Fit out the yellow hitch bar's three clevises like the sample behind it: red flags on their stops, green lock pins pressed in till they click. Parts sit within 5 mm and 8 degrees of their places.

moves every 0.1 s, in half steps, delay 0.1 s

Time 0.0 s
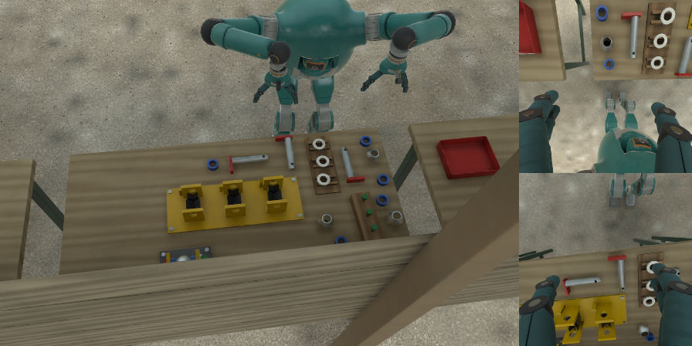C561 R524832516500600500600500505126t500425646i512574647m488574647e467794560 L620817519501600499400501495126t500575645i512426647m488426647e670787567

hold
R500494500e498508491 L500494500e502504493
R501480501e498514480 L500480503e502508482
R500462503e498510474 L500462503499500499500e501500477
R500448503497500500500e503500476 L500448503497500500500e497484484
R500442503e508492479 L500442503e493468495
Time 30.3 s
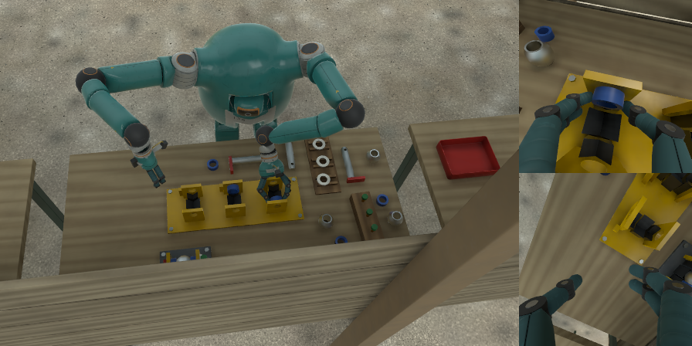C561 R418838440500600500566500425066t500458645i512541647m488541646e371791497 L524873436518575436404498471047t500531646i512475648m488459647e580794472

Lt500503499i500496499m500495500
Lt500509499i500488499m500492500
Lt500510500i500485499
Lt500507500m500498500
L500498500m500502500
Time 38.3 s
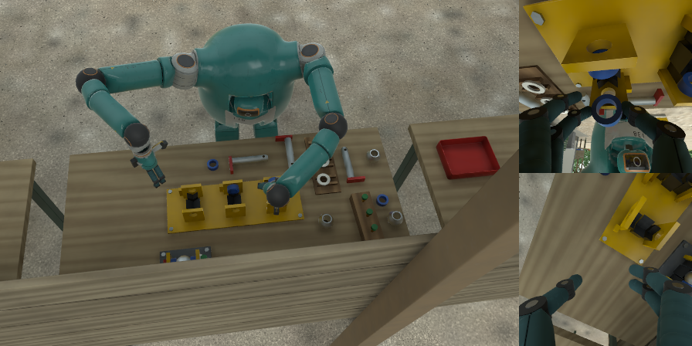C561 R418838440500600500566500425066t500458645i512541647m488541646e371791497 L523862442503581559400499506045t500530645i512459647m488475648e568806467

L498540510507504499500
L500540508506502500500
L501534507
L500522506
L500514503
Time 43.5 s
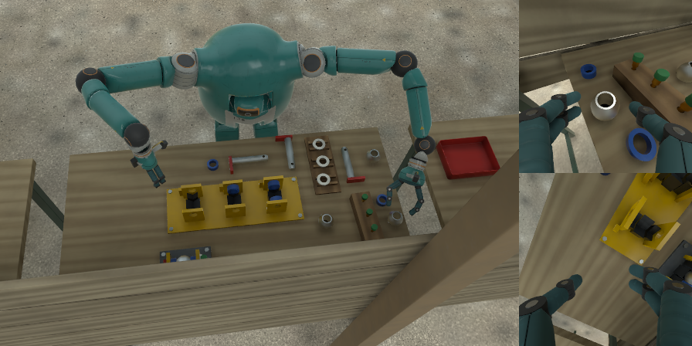C561 R418838440500600500566500425066t500458645i512541647m488541646e371791497 L635873426468558425408500539063t500539645i512460646m488460646e637806536

L490542480t500504501i500498501m500498501
L492534483i500497500
R500500500 L495524488t500508501
L497516494
Li500499500
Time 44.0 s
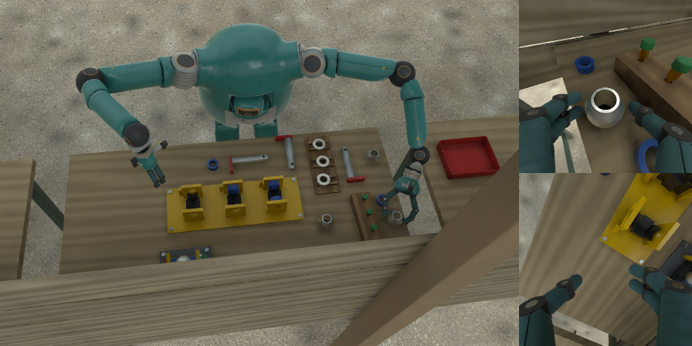C561 R418839440500600500566500425066t500458645i512541647m488541646e371791497 L633882421468558425408500539065t500542646i512459647m488459647e637814531

hold
hold
Lt500492500i500509500m500508500
Lt500488500i500512500m500512500
L500500500500502500500t500488500i500512500m500512500
Lt500496499i500503499m500503499
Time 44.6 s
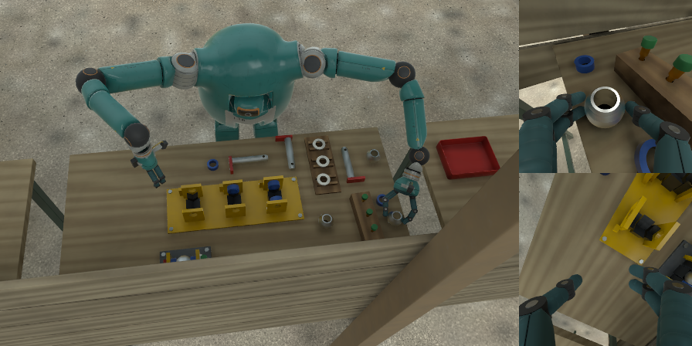C561 R418839440500600500566500425066t500458645i512541647m488541646e371791497 L633882421468558425408500539052t500535646i512466647m488466647e637814531

Lt500486496i500510498m500511497
Lt500473491i500519495m500521494
Lt500467487i500525493m500526492
hold
Lt500466487i500527492m500529492
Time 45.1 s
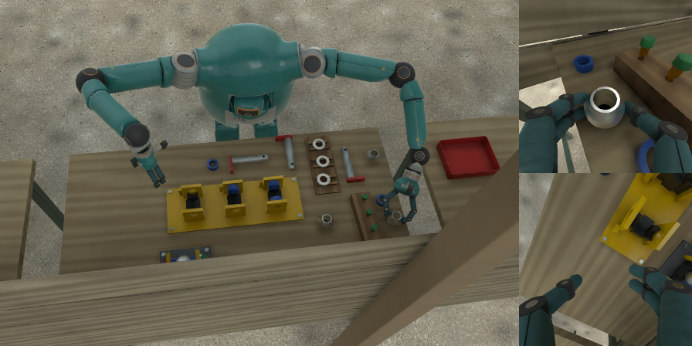C561 R418839440500600500566500425066t500458645i512541647m488541646e371791497 L633882421467558425408500540047t500532645i512468646m488467646e637815531

Lt500467487
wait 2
L501488499e501502510
L499476499499500499500
L490452501496506490500
L476430503493514477500
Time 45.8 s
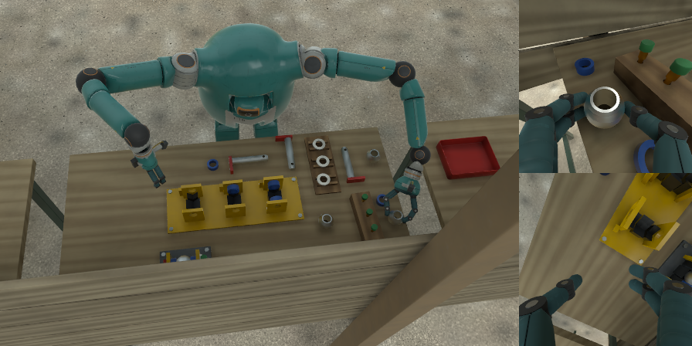C561 R418838440500600500566500425066t500458645i512541647m488541646e371791497 L633879421468558425408502540047t500532645i512468646m488467647e637815532

L456412508491524460500
L436406512489534446500
L423410513489538440500
L414424515490540441500
L404434516490542439500
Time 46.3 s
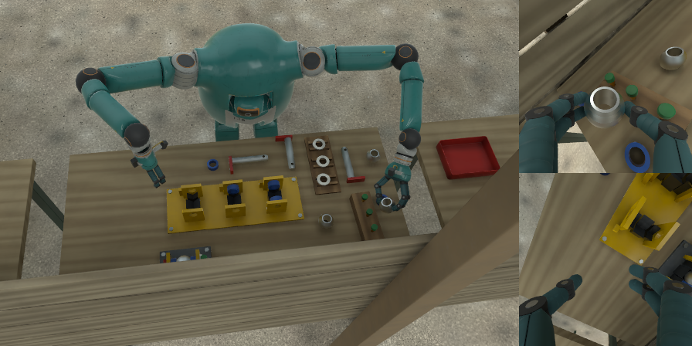C561 R418838440500600500566500425066t500458645i512541647m488541646e371791497 L618857424475564427432542560047t500532645i512468646m488467647e636800538

L389438520491548433500
L376444521492552429500
L369454522495554429500
L369464522495554432500e488504433
L371474522498554435500e482500417
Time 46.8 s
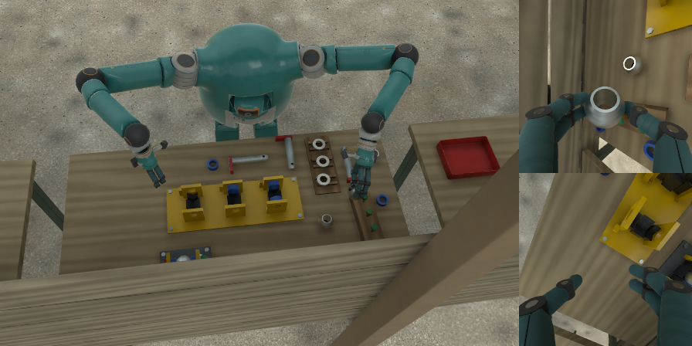C561 R418839440500600500566500425066t500458645i512541647m488541646e371791497 L587843430486572432500569572047t500532645i512468646m488468647e635797535

L373484520499554436500
L366492521502558436500
L364500523505558437500
L370508523507556439500
L374522522509558441500e399486376
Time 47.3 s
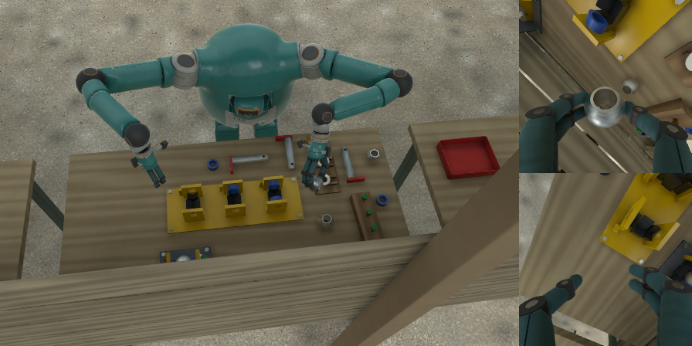C561 R418838440500600500566500425066t500458645i512541647m488541646e371791497 L552841436497578437571546553047t500532645i512468646m488468647e625798506

L377534522510560442500
L387544521510556448500
L417550516508540461500
L450544510505526476500
L481530506502512490500
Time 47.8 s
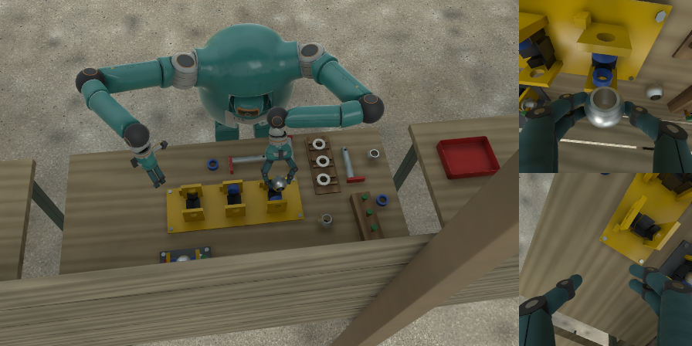C561 R418839440500600500566500425066t500458645i512541647m488541646e371791497 L524852441507582443599502515047t500532645i512468646m488467647e597797479

L497518503
hold
hold
hold
hold
hold
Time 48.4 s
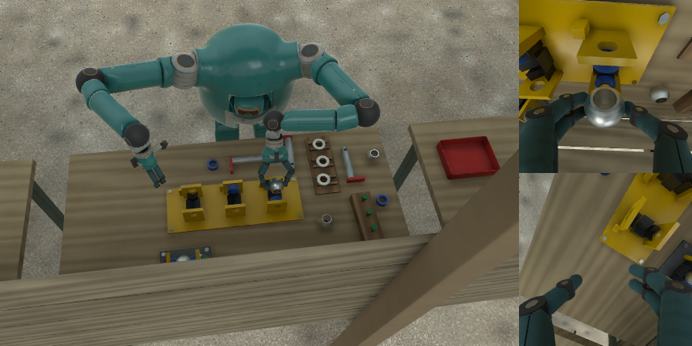C561 R418839440500600500566500425066t500458645i512541647m488541646e371791497 L523856441507582443599500512047t500532645i512468646m488467647e594799476

L500504500
L499510501
L500520503499502499500
L500526503
L499532501497502500500
L499532501
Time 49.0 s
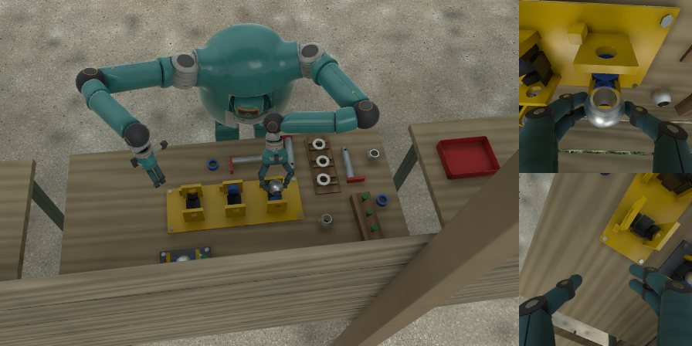C561 R418839440500600500566500425066t500458645i512541647m488541646e371791497 L523860441507581442599500511047t500532645i512468646m488467647e594802476

L500534503
L501536499
L500528500
L499520501
L499512501
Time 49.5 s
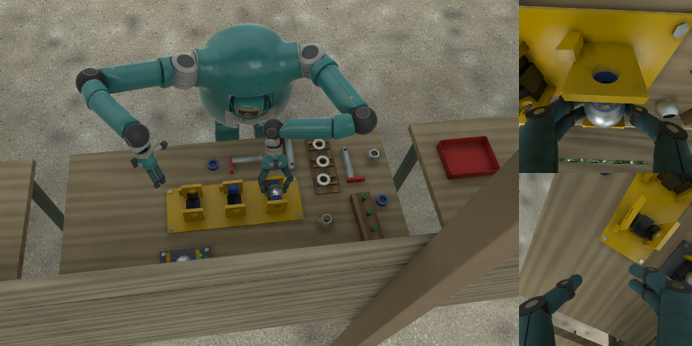C561 R418839440500600500566500425066t500458645i512541647m488541646e371791497 L523869441506581442599500511047t500532645i512468646m488467647e593807474

L501508501
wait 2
L500502500t500475492i500521495m500522494
Lt500491498i500507499m500508499
Lt500501500i500499500m500499500
Lt500502500i500498500m500498500
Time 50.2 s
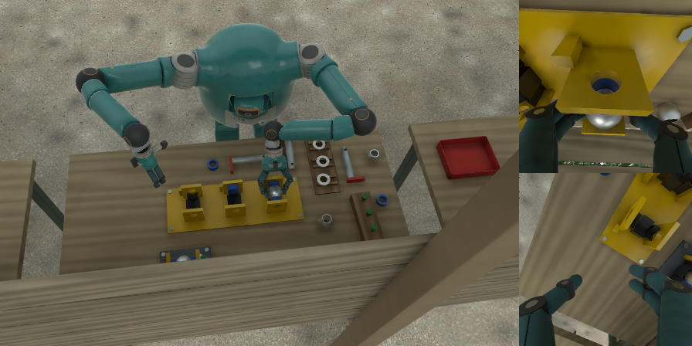C561 R418839440500600500566500425066t500458645i512541647m488541646e371791497 L523871441506581441599500510048t500532645i512468646m488467647e593809474

Lt500503500i500497500m500497500
Lt500503500i500496500m500496500
Lt500512500i500489500m500489500
Lt500510501m500491500
Li500493500
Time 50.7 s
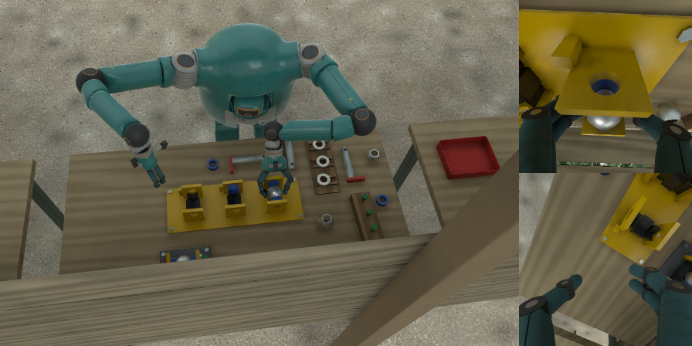C561 R418839440500600500566500425066t500458645i512541647m488541646e371791497 L523872441506581442599500510060t500538645i512462646m488461647e593809474

hold
L499492501t500501500
L498482504
L501464507
L501448510
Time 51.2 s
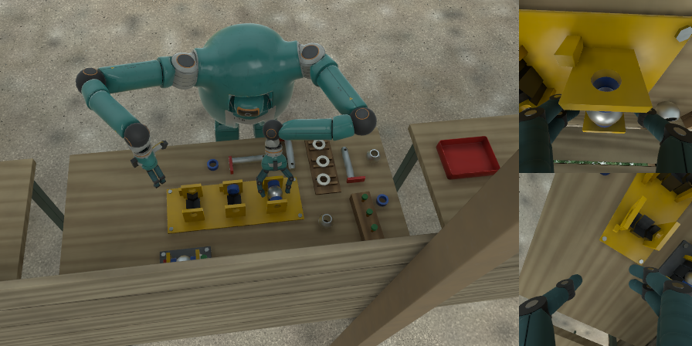C561 R418839440500600500566500425066t500458645i512541647m488541646e371791497 L523870442506581441599500510073t500546646i512455646m488455647e593808474

L512432505498492507500
L533422495498480518500
L559426482494470529500
L581438470492462539500
L597450461492456545500
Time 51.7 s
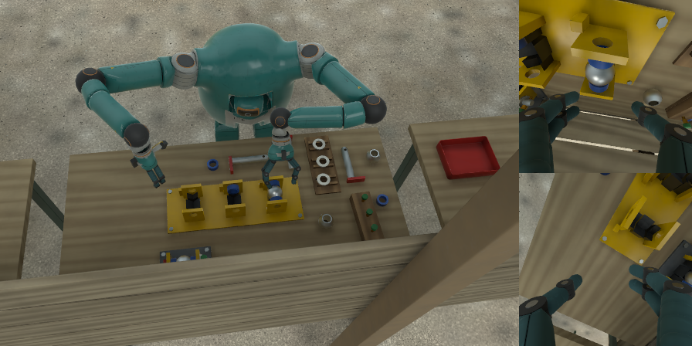C561 R418839440500600500566500425066t500458645i512541647m488541646e371791497 L529852441504580440597513523074t500546646i512455646m488455647e602799481

L607460454490452549500
L611470453492452551500
L611478456495454551500
L611486456496456549500
L616492452497454551500
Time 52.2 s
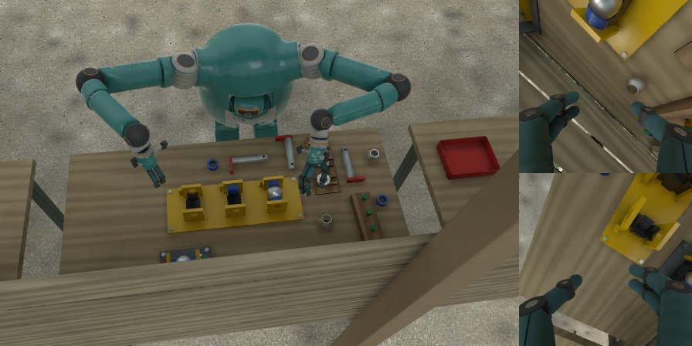C561 R418839440500600500566500425066t500458645i512541647m488541646e371791497 L557842430494576435564553556074t500546646i512455646m488455647e625800506

L619498449497454554500
L620504451499456555500e524500559
L617512454500458557500e515498546
L613516455500458554500
L610524455503460554500
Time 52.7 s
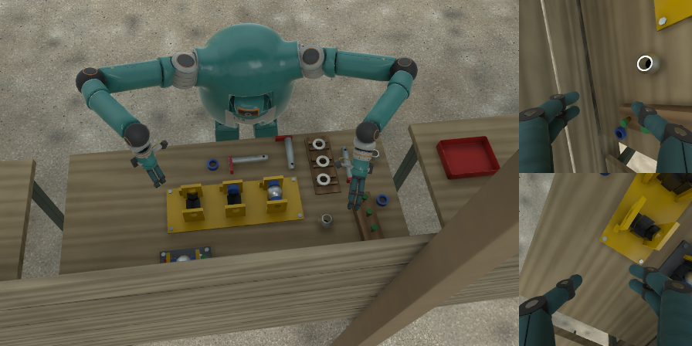C561 R418838440500600500566500425066t500458645i512541647m488541646e371791497 L588842417485570430505571570074t500546646i512455646m488455647e633800523

L610532455504460555500
L610540455504460555500
L604546457506462554500
L598556460507464556500
L594570461508464557500
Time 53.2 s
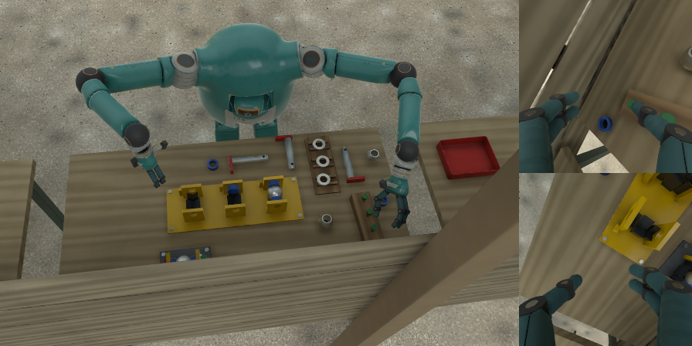C561 R418839440500600500566500425066t500458645i512541647m488541646e371791497 L617851404477564426446555564074t500546646i512455646m488455647e634808522

L581578467509466554500
L561574475508472544500
L539560484504480529500
L519540494504490513500
L506522500501496504500
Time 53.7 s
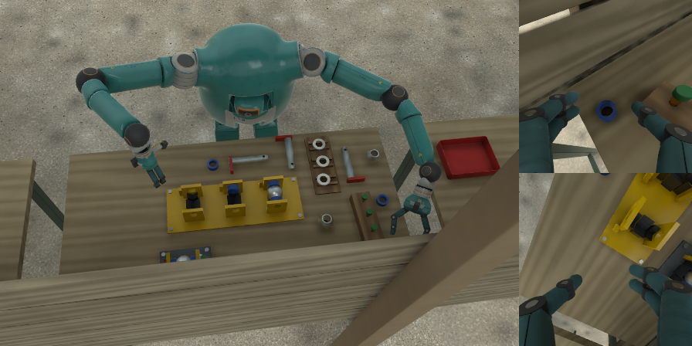C561 R418839440500600500566500425066t500458645i512541647m488541646e371791497 L635870396470557424415519548074t500546646i512455646m488455647e630825512

hold
hold
hold
hold
hold
L499510493t500498500i500502500m500501500
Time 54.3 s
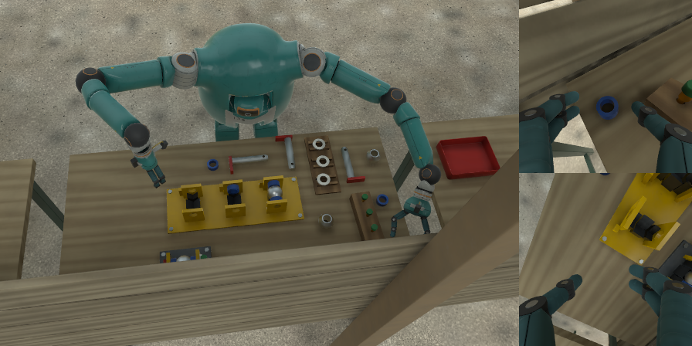C561 R418839440500600500566500425066t500458645i512541647m488541646e371791497 L636872396470557424413517547074t500546646i512455646m488455647e629827511

L496520487t500491500i500507500m500507500
L494532481t500498500i500502500m500502500
L493536477t500489499i500509500m500509500
L493536480t500501500i500499500m500501500
L495530483i500499500
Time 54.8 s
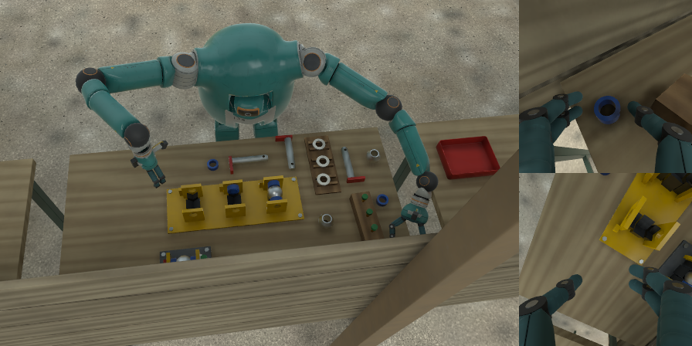C561 R418839440500600500566500425066t500458645i512541647m488541646e371791497 L635879392470557424414517547060t500538645i512461647m488461647e626831506

L499520490
L497512494m500498500
L499506499
hold
hold
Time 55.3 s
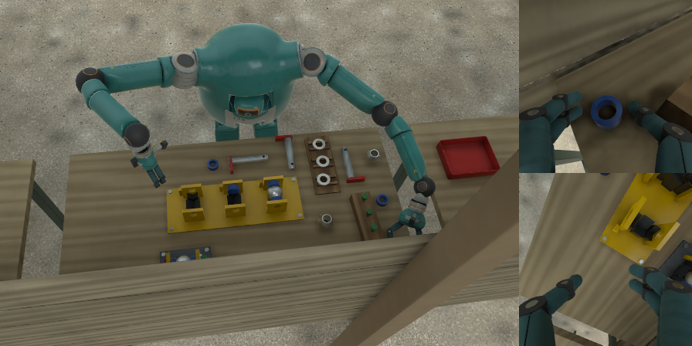C561 R418839440500600500566500425066t500458645i512541647m488541646e371791497 L634883390470557424414517547065t500542646i512459646m488459647e622835502

hold
Lt500487500m500512500
Lm500511500
Lm500511500
Lm500510500
Lt500497500m500510500
Lm500510499
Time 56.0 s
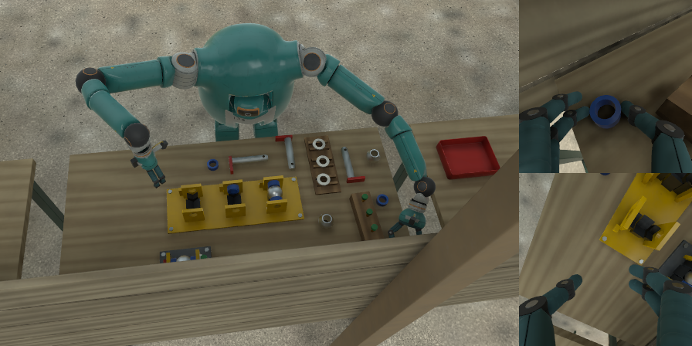C561 R418839440500600500566500425066t500458645i512541647m488541646e371791497 L634883390470557424414517547047t500530646i512459646m488471647e623835502

Lt500498499m500511499
Lt500497498m500511498
Lt500495497
Lt500493497
Lt500490498
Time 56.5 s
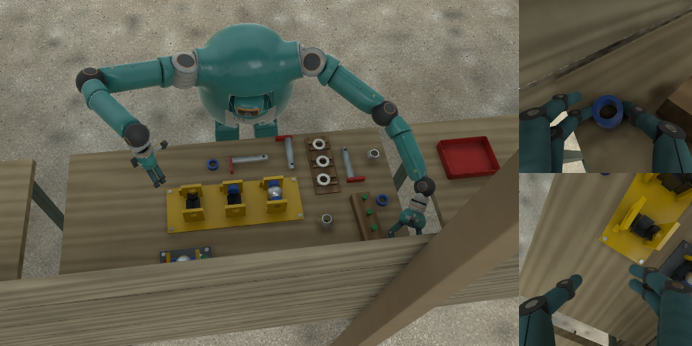C561 R418839440500600500566500425066t500458645i512541647m488541646e371791497 L634883390470557424414517547046t500531645i512459646m488476648e623835503

Lt500488499
hold
L500490500
L499476499
L492450500499506493500
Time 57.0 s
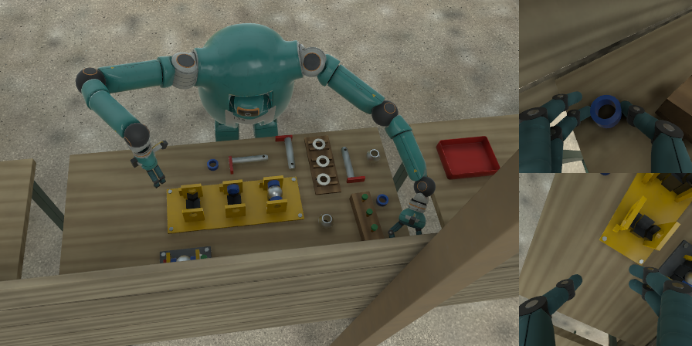C561 R418839440500600500566500425066t500458645i512541647m488541646e371791497 L634883390470557424414517547044t500528646i512459646m488474648e623834503

L480426505497512484500e526444523
L464404511493518471500
L448398517493524463500
L435394518492528459500
L425400519492530459500
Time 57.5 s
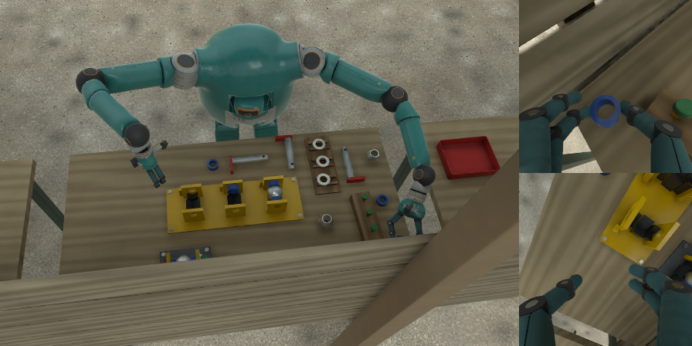C561 R418838440500600500566500425066t500458645i512541647m488541646e371791497 L627863392472560425425535556044t500528646i512459646m488473648e629819510

L417410521492530459500
L410416525492530459500
L402424529494532457500
L399432529495532459500
L394440529495532459500
